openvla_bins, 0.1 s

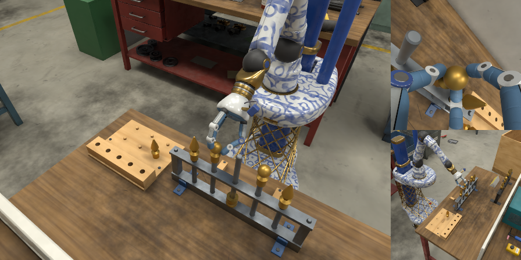R 56 44 734, -44 90 -5, -89 -43 12, 29, tips 0 -23 146, 20 12 146, -18 11 147. Base. Camera 777, 0 -72 -69

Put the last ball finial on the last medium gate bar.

128 128 128 128 128 128 62 128 127 128 129 128 128 126 129 128 128 128 128
